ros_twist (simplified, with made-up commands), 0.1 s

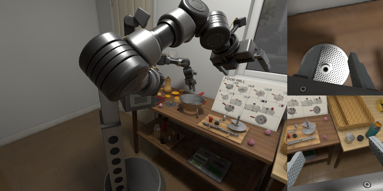R 323 -483 495, 80 6 -60, 29 -91 29, 110. L 720 280 85, 37 1 -93, 3 -100 0, 46. Base. Camera -154 -835 623, 28 87 -41, 95 -32 -2

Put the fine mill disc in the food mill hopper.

right_twist: {linear: {x: 0.000, y: 0.000, z: 0.000}, angular: {x: 0.00, y: 0.00, z: 0.00}}
right_gripper: {position: 0.110}
left_twist: {linear: {x: -0.122, y: 0.020, z: 0.040}, angular: {x: 0.00, y: 0.00, z: -0.39}}
left_gripper: {position: 0.046}
cmd_vel: {linear: {x: 0.000, y: 0.000}, angular: {z: 0.00}}
